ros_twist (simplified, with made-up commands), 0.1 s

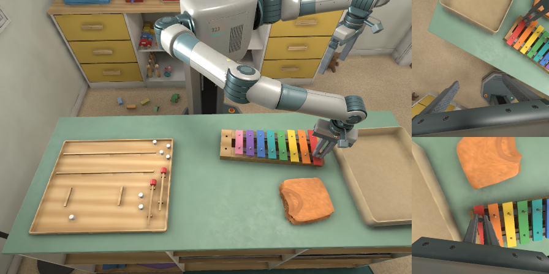R 696 135 850, 0 0 -100, -74 -67 0, 15. L 431 334 1026, 0 0 -100, 24 -97 0, 128. Base. Camera 960 -454 1658, -53 22 -82, 40 92 -1

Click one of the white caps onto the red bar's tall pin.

right_twist: {linear: {x: 0.001, y: 0.003, z: -0.009}, angular: {x: 0.00, y: 0.00, z: 0.00}}
right_gripper: {position: 0.008}
left_twist: {linear: {x: 0.000, y: 0.000, z: 0.000}, angular: {x: 0.00, y: 0.00, z: 0.00}}
left_gripper: {position: 0.128}
cmd_vel: {linear: {x: 0.000, y: 0.000}, angular: {z: 0.00}}
